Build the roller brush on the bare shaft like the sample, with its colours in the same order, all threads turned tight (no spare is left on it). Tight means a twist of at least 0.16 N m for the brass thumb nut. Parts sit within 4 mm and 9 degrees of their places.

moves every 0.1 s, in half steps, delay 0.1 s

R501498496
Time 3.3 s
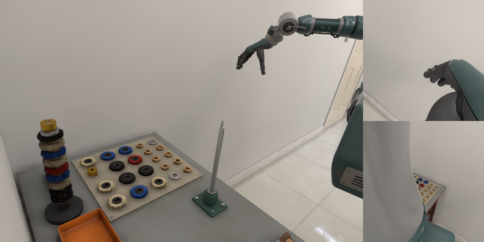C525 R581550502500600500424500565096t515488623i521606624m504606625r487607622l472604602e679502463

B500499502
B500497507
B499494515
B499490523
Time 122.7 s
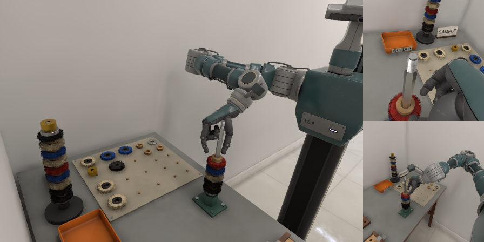C525 R529587393499590457400500501022t516520625i515572626m506543568r490541561l479541555e522545490

R416516524t500483500i500517500m500500504r500499503l500499503
R408528496t500489500e511508523
R409536475
R414538466r500500501
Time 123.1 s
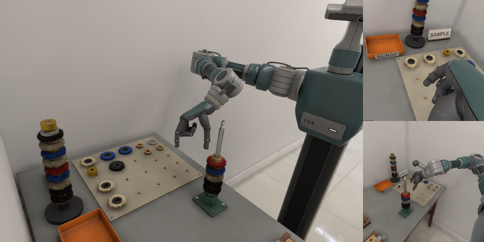C525 R512591400500591457400500501051t516502625i515592626m506543574r490540565l478539559e527548502

R414538464500500500500
R415536462t499500500
R415536462
R415538462500500502500
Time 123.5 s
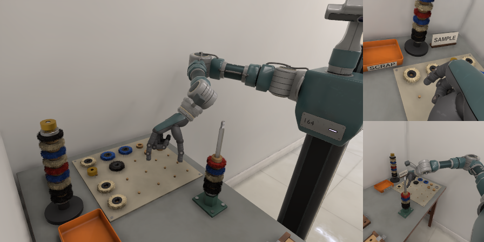C525 R492599392501591458400501501053t515500625i515593626m506543574r490540566l478539559e524550495

R414538464e484508449
R414538464
R419540463
R436554469
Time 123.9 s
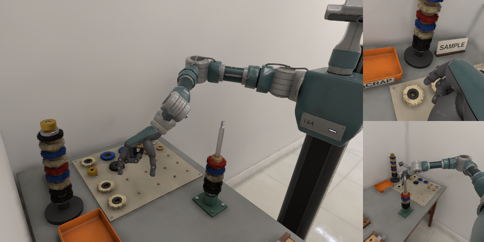C525 R472607385501591458400501500053t515500625i515593626m506543574r490540566l478539559e520552484

R456562477
R477554486
R494540492
R502520499
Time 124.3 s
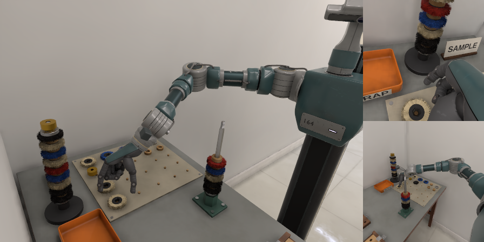C525 R461619380500591458400501500053t515500625i515593626m506543574r490540566l478539559e519558475

R504506499
hold
hold
hold
hold
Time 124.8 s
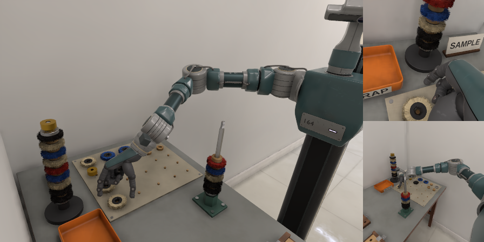C525 R461622379500591458400500501053t515500625i515593626m506543574r490540566l478539559e519559474

R504510501t500504500i499496500
R504520501
R504526501i500496500
R504526501t500503500i500497500
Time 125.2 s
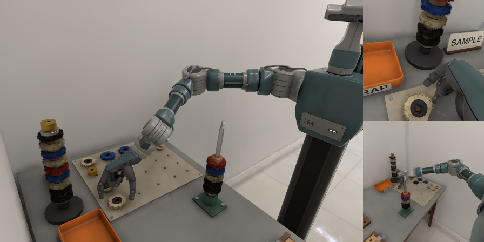C525 R461625380500591458400500501048t515503625i515590626m506543574r490540566l478539559e519560474

R504520501t500501500i500501500
R504510501t500504500i500497500
R502502500t500501500i500499500
Rt500501500
Rt500506500i500494500m500500499r500501499l501500499
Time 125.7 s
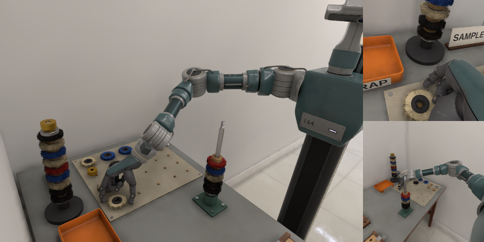C525 R461629380500590457400500501044t515506625i515588626m506543574r490540566l478539559e519562474

Rt500511500i500489500m500500497r500500497l501500497
Ri501489500r500500497
Rt500509499i501490499m500500497r500500497l501500497
Rm500500497r500500497
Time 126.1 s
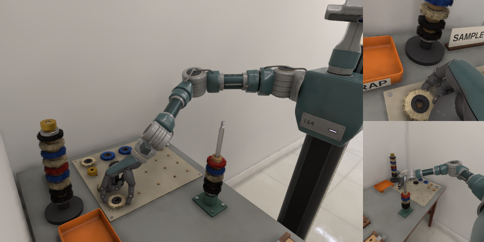C525 R461629380500590457400500501034t516513625i516581626m506543571r490540563l479539557e519562473

R504500501500498500500t500508499i500493499m500500497l501501498
Ri500492499m500500497r500500497l500500498
R502500500m500500497l500500498
hold
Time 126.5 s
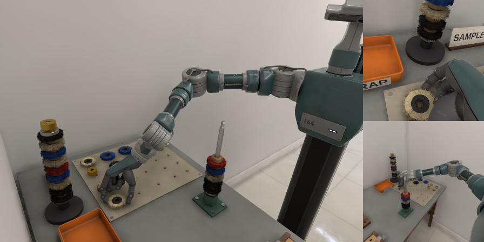C525 R461629380500590457400500500033t516513624i516580625m506544567r490540559l479540554e519562474

Rm500501497r500501498l500501499
hold
hold
R504498499r500502499l500501499
R504488499
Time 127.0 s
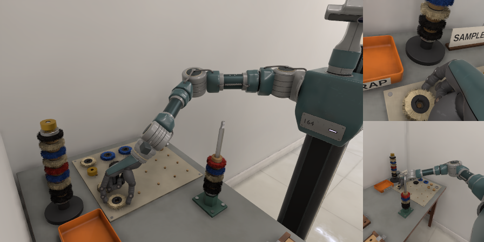C525 R461629380500590457400500500034t516513624i515580625m506545564r490541557l478540553e519562474

R502470499500502500500
R504442499
R512420501e499462512
R529406501
